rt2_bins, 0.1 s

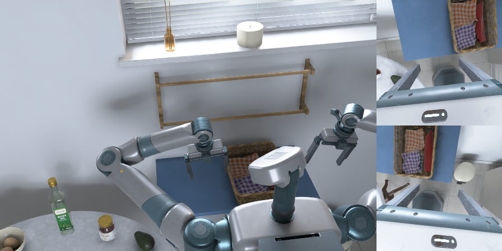R 466 -303 252, 20 20 -96, 0 -98 -21, 128. L 467 161 251, 21 -10 -97, 0 -99 10, 128. Base. Camera -752 311 1364, 81 -5 -58, -10 -99 -5

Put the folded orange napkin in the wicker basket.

1 128 128 128 128 128 128 0 128 128 128 128 128 128 0 128 128 128
